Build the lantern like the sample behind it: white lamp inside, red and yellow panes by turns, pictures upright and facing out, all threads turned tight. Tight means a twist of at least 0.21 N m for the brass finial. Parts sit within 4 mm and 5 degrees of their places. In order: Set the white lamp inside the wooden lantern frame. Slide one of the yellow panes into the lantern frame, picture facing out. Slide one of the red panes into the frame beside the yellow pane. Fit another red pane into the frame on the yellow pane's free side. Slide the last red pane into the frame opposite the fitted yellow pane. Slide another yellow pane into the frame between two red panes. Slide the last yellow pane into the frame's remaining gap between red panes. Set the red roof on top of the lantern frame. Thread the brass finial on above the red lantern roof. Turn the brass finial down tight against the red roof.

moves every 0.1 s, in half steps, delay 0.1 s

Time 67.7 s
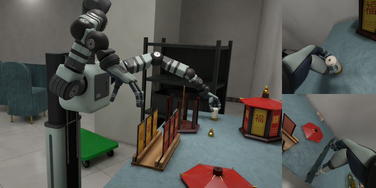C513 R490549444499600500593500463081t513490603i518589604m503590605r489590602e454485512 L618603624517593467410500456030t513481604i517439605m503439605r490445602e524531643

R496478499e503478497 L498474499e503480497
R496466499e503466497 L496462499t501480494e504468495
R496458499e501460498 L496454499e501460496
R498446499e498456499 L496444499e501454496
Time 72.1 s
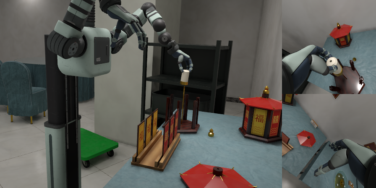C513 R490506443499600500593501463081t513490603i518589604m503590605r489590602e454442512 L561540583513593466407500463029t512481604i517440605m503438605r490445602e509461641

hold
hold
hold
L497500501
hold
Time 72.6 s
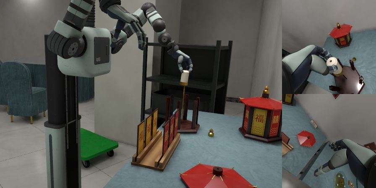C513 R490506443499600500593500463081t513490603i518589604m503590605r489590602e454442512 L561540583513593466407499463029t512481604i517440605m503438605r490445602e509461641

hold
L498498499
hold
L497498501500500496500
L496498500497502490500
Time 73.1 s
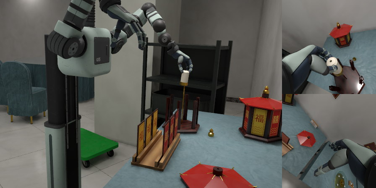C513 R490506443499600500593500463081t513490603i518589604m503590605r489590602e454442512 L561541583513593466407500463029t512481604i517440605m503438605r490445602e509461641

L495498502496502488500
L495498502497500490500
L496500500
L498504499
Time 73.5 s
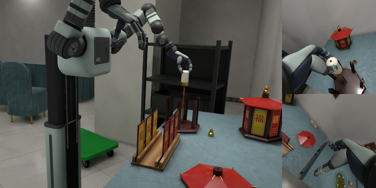C513 R490506444499600500593500463081t513490603i518589604m503590605r489590602e454442512 L561541583520591464407505463029t512481604i517440605m503438605r490445602e509462642

L499514497
L498526499
L497526501e518518496
L497514501
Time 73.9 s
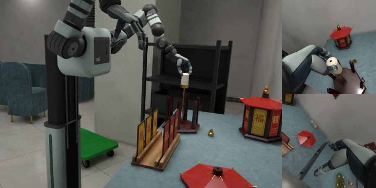C513 R490506443499600500593500463081t513490603i518589604m503590605r489590602e454442512 L561545583520591464407505463029t512481604i517440605m503438605r490445602e511463640

hold
hold
hold
hold
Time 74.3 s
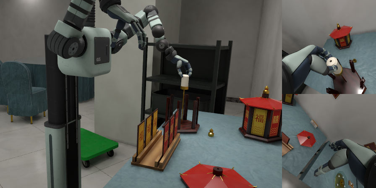C513 R490506443499600500593500463081t513490603i518589604m503590605r489590602e454442512 L561546583520591464407505463029t513481604i517440605m503438605r490445602e512464640

hold
L496520499
L496542499
L496562500
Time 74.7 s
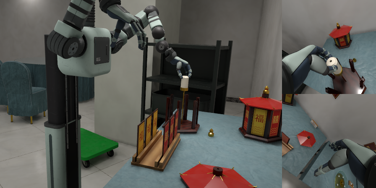C513 R490506443499600500593500463081t513490603i518589604m503590605r489590602e454442512 L561549583520591464407506463029t513481604i517440605m503438605r490445602e513465640

L497574501500498500500
L497580501
L496578499
L496580500
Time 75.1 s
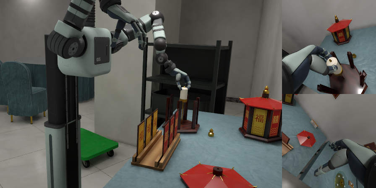C513 R491506443499600500593501463081t513490603i518589604m503590605r489590602e454442512 L561566583520591464407506463029t513481604i517440605m503438605r490445602e521473634

L496578500e532562482
L496578500e529564485
L496578499498500499500
L496568499
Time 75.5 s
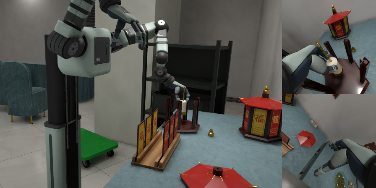C513 R490506443499600500593500463081t513490603i518589604m503590605r489590602e454442512 L561583583520591465407506463029t513481604i517440605m503438605r490445602e528485630

L496556500
L496540500
L496528499t502485496i500509498m501506498
L496512499t500495499i500503499m500502499
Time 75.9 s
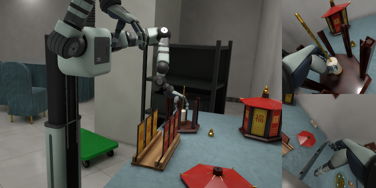C513 R490506443499600500593501463081t513490603i518589604m503590605r489590602e454442512 L561595583521591464407506463029t512481604i517439605m503438605r490445602e531495627

Lt500501500i500499500m499500500
L498500499m499500500r500499500
L498500499t500501500m500499500r500498500
Lt500501500i499500500
Lt500503500i500498500m501497500r500496500
Lt500508500i500493500m500494500r500491500
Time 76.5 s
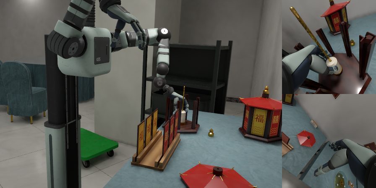C513 R490506443499600500593500463081t513490603i518589604m503590605r489590602e454442512 L561596583520591464407506463034t512483604i517437605m503436605r490443602e532496626

Lt500508500i500491500m500493500r500487500
Li500494500m500496500
Li500499500r500494500
hold
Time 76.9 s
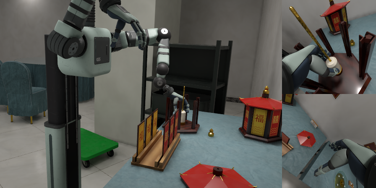C513 R490506443499600500593501463081t513490603i518589604m503590605r489590602e454442512 L561596583520591464407506463049t512491604i517429605m503429605r490431602e532496626

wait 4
L499500502
hold
hold
hold
L497476501
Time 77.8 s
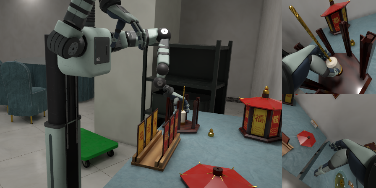C513 R490506443499600500593500463081t513490603i518589604m503590605r489590602e454442512 L561596583520591464407506463049t512491604i517430605m503429605r490429602e532496626

L498448499
L498420499
L497402501
L497388501
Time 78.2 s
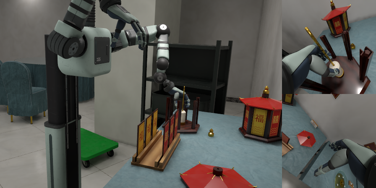C513 R490506443499600500593501463081t513490603i518589604m503590605r489590602e454442512 L561587583520591464407506463049t512491604i517430605m503429605r490429602e529489629

L498384499e459426525
L498388499e456434526
L497400501e457444524
L497426501503500499500e467458515
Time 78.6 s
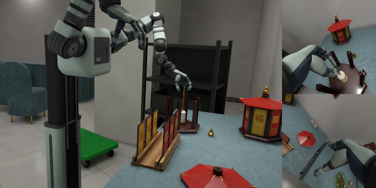C513 R490506443499600500593501463081t513490603i518589604m503590605r489590602e454442512 L561562583520591464408506462049t512491604i517430605m503429605r490429602e520473636

L500448500e477476511
L500472500500500500500e489490507
hold
L498500499
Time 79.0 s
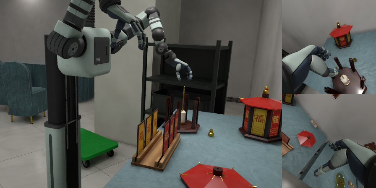C513 R490506443499600500593500463081t513490603i518589604m503590605r489590602e454442512 L561550583521591464408506462049t512491604i517430605m503429605r490429602e515466639

hold
hold
hold
B499496500
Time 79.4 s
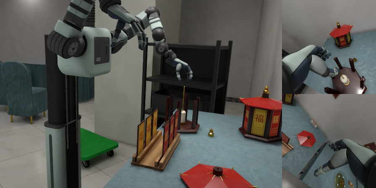C513 R490506443499600500593501463081t513490603i518589604m503590605r489590602e454442512 L561550583520591464408506462049t512491604i517430605m503429605r490429602e515466639

B497486500
B494472500
B491459499
B489450499
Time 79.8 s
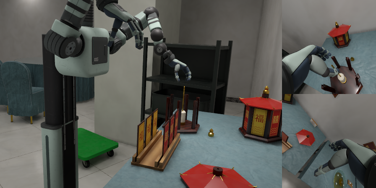C513 R487505438499600499593501463081t513490603i518589604m503590605r489590602e451442506 L558551578520591464408505462049t512491604i517430605m503429605r490429602e511466633

B489447499
B489450500
B490456500
B493467500
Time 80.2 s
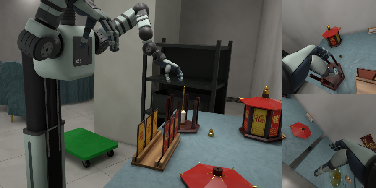C513 R472507415500600500593500463081t513490603i518589604m503590605r489590602e438442487 L543550555521591465407507463049t512491604i517430605m503429605r490429602e499466614

B496482499
hold
hold
hold
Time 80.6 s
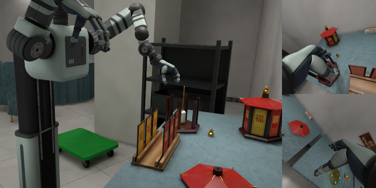C513 R468506411500600500593500463081t513490603i518589604m503590605r489590602e433442480 L540550550520591464407506463049t512491604i517430605m503429605r490429602e494467607

hold
hold
hold
hold
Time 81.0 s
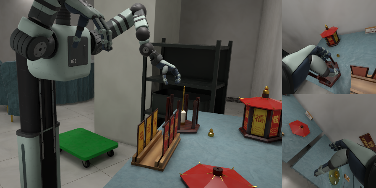C513 R469506412499600500593501463081t513490603i518589604m503590605r489590602e433442480 L540550551520591464407506463049t512491604i517430605m503429605r490429602e494466607

hold
hold
hold
L486500480506510502500t500496501i500503500m500503500r500503500
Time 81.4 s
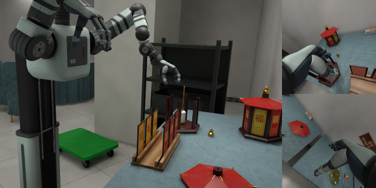C513 R469506411499600500593500463081t513490603i518589604m503590605r489590602e433442480 L540550551520591464407506463049t512491604i517430605m503429605r490429602e494466607

L470502455511520504500t500492501i500506500m500507500r500507500
L455512430518528504500t500489500i500509500m500510500r500510500
L447522412521536506500t500489500i500511500m500511500r500511500
L442528402524542505500t500499500i500501500m500501500r500505500
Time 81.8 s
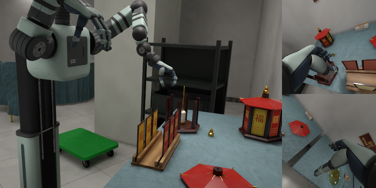C513 R469506412499600500593500463081t513490603i518589604m503590605r489590602e433442480 L533552540512595471402506479033t512483605i517437605m503438606r490438602e495464598

L440530401525544503500t501494499i500503499m500502499r500505500e510502391
L438530402525542501500t500499500i500503500m500503500e505508389
L439532405523542500500t500499500i500501500m500501500
L443544413522540498500t500496499i500502500m500502500
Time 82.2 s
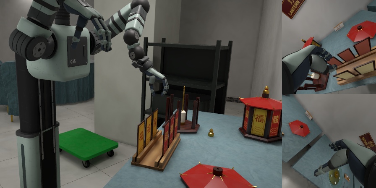C513 R469506411499600500593501463081t513490603i518589604m503590605r489590602e433442480 L521559518503599487401505513024t513478604i517442605m503442605r490444602e497463573

L450554428518532496500t500499500m500502500
L466556453511520498500i500501500m500501500
L484548479504510500500t500496499i500503499m500501499
L495530496t500499500i500502500m500502500
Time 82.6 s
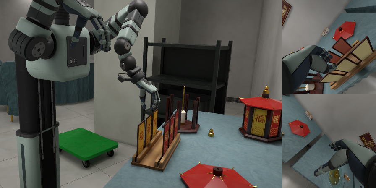C513 R468506411499600500593500463081t513490603i518589604m503590605r489590602e433442480 L512571505504600499406504533021t513477604i517443605m503443605r490444602e496469552

Lt500497500
L500500504t500494499i500502500m500502500
Lt500501500i500499500m501500500
L497498501501500498500t500503500i501500500
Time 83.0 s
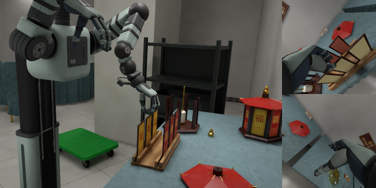C513 R469506411499600500593500463081t513490603i518589604m503590605r489590602e433442480 L512573505504600498406504534014t513472604i517445605m503445605r490444602e496472550

Lt500505501
hold
Lm499500500
hold
L499500504
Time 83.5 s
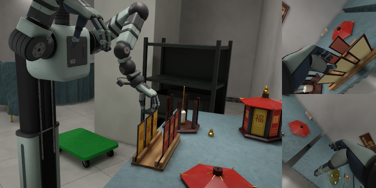C513 R469506411499600500593500463081t513490603i518589604m503590605r489590602e433442480 L512573504504600499406504534019t513477604i518445605m504445605r490444602e496472549

L498500506
hold
hold
hold
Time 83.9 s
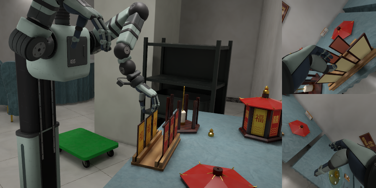C513 R469506411499600500593500463081t513490603i518589604m503590605r489590602e433442480 L512574505504600499406504534020t513477605i518445605m503445605r490444602e496472549

L502514501t500496500i499502500m500503500r500504500
L504528501499502502500t500494500i499504500m500505500r500506500
L502532501r500506500
L501528503t500496500i500504500m500505500
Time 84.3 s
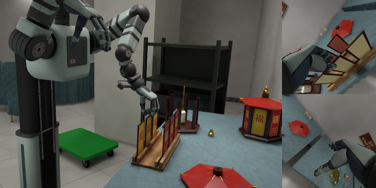C513 R469506411499600500593500463081t513490603i518589604m503590605r489590602e433442480 L513577505504600499406504535013t513473605i517447605m503448605r490449603e497475549

L499516502t500499500i501500500m501500500
L497504501t500494498i500502499m501501499
Lt500499500i500501500m500501500
Lt500498500i500503500m500503500r500502500
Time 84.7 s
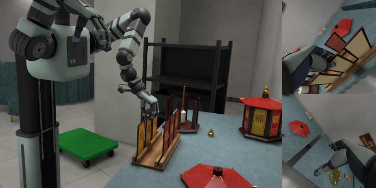C513 R469506411499600500593501463081t513490603i518589604m503590605r489590602e433442480 L513581505503600499406504535006t513469604i518450605m504450605r490451602e498478547

Lt500498501m500504501r500505500
Lt500496500i500504500m500505500r500506500
Lt500495500m500505500
Lt500500499i500504501m500501500r500500499
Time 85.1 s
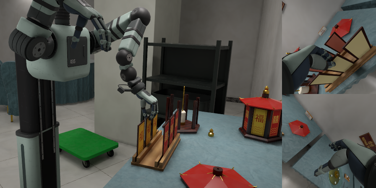C513 R469506411499600500593500463081t513490603i518589604m503590605r489590602e433442480 L513581505504600499406504535002t513468605i518453605m503454606r489455603e498478547

Lt500500499i500504500
Lt500495499i500502500m500502499r500502499
Lt501489497i500502498m500504498r500501500
Lt501485495i499504497m500504498
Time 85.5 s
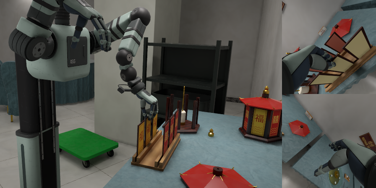C513 R469506411499600500593500463081t513490603i518589604m503590605r489590602e433442480 L513581505503600499406504535001t513469605i518455606m503455606r489455602e498478547

Lt501485495i499506497m500505498r501502499
Lr501503499
Lt501487496
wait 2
L499470504
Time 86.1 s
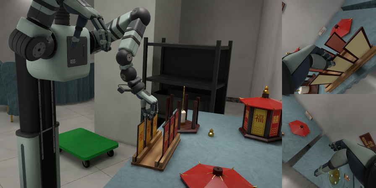C513 R469506411499600500593500463081t513490603i518589604m503590605r489590602e433442480 L513581505504600499406504535000t513467605i517455605m503455606r490455603e498478547

L500436504
L502406505e483436547
L505384508501500498500e477426562
L508376512e470426570
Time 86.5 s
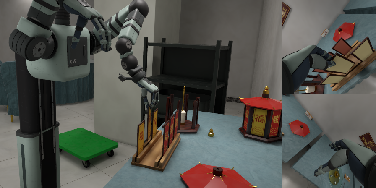C513 R469506411499600500593501463081t513490603i518589604m503590605r489590602e433442480 L513565505504600499406504535000t513467605i517454605m503456606r490457602e496469553

L512376515e465434577
L524382528e469448589
L539394544502502501500
L561422565503502499500
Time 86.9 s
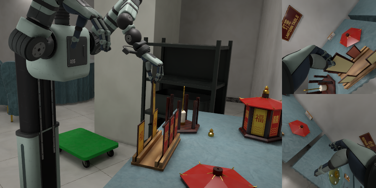C513 R468506411499600500593500463081t513490603i518589604m503590605r489590602e433442480 L517539510504600499406504535000t513467605i517454605m503456606r490457602e489454570

L578454582503502499500
L584484591503504499500
L588498592503504499500
L588504592503504499500e516542578
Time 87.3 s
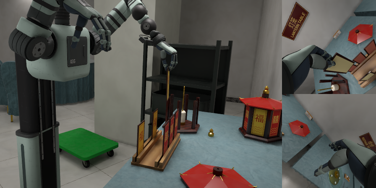C513 R469506411499600500593500463081t513490603i518589604m503590605r489590602e433442480 L534531528504600501407504538000t513466605i517454605m503456606r490457602e488454592

L584506591505504498500e513544569
L582506590
L585504593503504499500
L584504591503504499500
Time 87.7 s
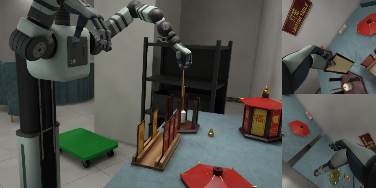C513 R469506411499600500593501463081t513490603i518589604m503590605r489590602e433442480 L554532548505600503408503540000t513466605i517454605m503456606r490457602e490463608

L585506589503504497500
L575506579503504497500
L564508568
L546510549503502499500
